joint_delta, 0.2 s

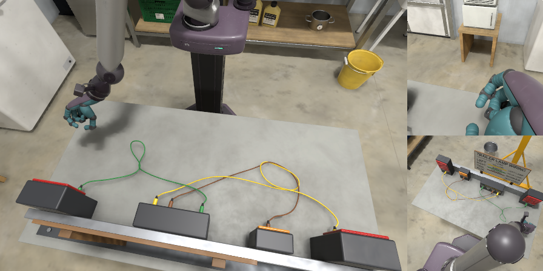R joints 25 44 -7 111 40 -25 33, 526 -317 155, 57 -3 -82, -5 -100 0, 13, tips 17 27 106, 17 67 108, 6 43 74, -10 40 66, -22 39 59. Torso joints 828. Base. Camera 814 176 772, -47 -12 -87, -19 98 -3

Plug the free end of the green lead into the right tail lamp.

R515489510515478493512501t500500500i500501500m500500499r500500500l500500500 B500500500
